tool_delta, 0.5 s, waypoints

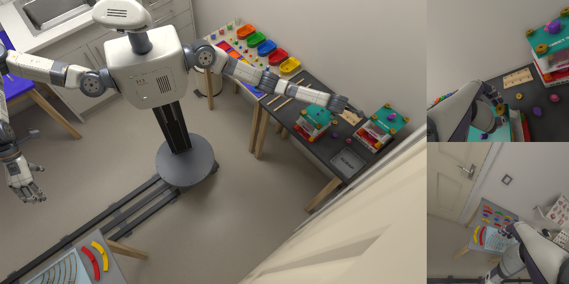R -673 872 311, 0 100 0, 30 0 -95, 96, tips 15 -12 123, 21 106 124, 4 106 125, -13 107 122, -28 104 102. L 527 1110 729, 1 100 0, -52 0 -85, 24, tips 15 -26 124, 24 -65 126, 6 -66 126, -10 -40 66, -21 -39 59. Base. Camera 1276, -5 88 47, 100 6 0

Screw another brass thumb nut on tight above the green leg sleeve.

R500499500500500500500 L499500501500500533480t500496499i499507499m500506499r500500500l500500500 B500500500
